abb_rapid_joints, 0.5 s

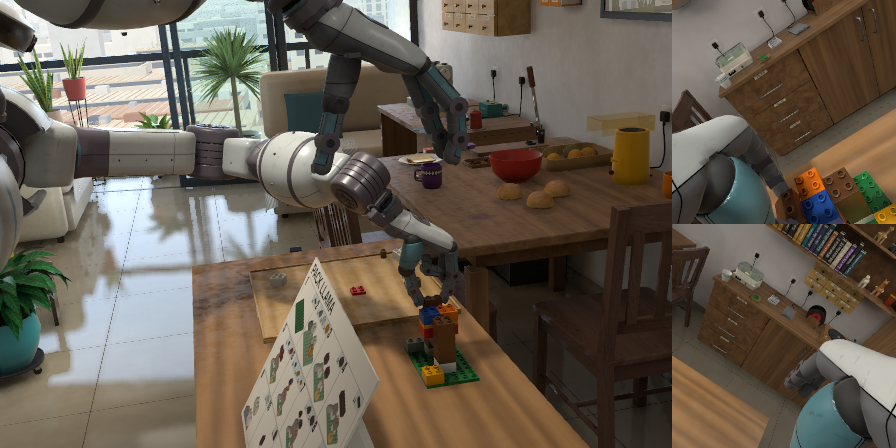R joints 17 123 22 119 102 -58 43, 602 -348 501, 0 0 -100, 100 0 0, 119, tips 21 -14 152, 30 130 154, 6 130 155. L joints 97 39 -83 102 46 -72 67, 790 90 125, -1 -2 -100, -100 1 1, 13, tips 22 -34 153, 23 -80 155, 9 -56 79. Torso joints 489. Base. Camera 391 -1149 684, 17 94 -30, 98 -21 -7
T_ROB_R: MoveAbsJ [17.2,123.3,22.1,118.8,102.1,-58.1,43.4], vmax, fine, tool0;
T_ROB_R: g_MoveTo 119.0;
T_ROB_R: Set_thumb [21.3,-13.6,151.9];
T_ROB_R: Set_index [29.9,129.6,153.6];
T_ROB_R: Set_middle [5.7,130.3,154.5];
T_ROB_L: MoveAbsJ [96.9,39.5,-83.3,101.9,45.6,-72.3,67.0], vmax, fine, tool0;
T_ROB_L: g_MoveTo 13.2;
T_ROB_L: Set_thumb [21.6,-34.4,152.9];
T_ROB_L: Set_index [23.5,-80.4,154.8];
T_ROB_L: Set_middle [8.9,-55.7,78.8];
Set_torso [488.9];
Set_base [0.0,0.0,0.0];

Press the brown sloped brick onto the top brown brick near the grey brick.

T_ROB_R: Set_thumb [21.2,-13.5,151.9];
T_ROB_L: MoveAbsJ [95.9,39.2,-83.5,101.2,44.5,-71.5,67.2], vmax, fine, tool0;
T_ROB_L: g_MoveTo 0.0;
T_ROB_L: Set_thumb [24.2,-53.3,147.9];
T_ROB_L: Set_index [26.0,-63.3,149.7];
T_ROB_L: Set_middle [8.9,-55.8,78.9];
